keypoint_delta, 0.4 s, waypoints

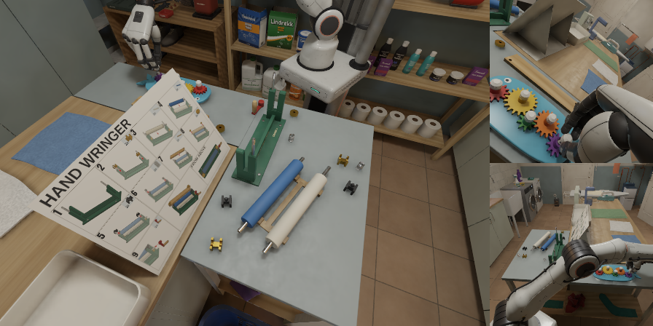R -362 506 864, 0 100 -1, -29 -1 -96, 11, tips 21 49 177, 34 81 178, 9 81 178, -15 61 79, -31 60 72. Base. Camera 593, 0 81 59, 100 0 0

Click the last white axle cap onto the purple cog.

R500503499495499492501500513t503522493i497488495m500491496r500500500l501500500 B500500500
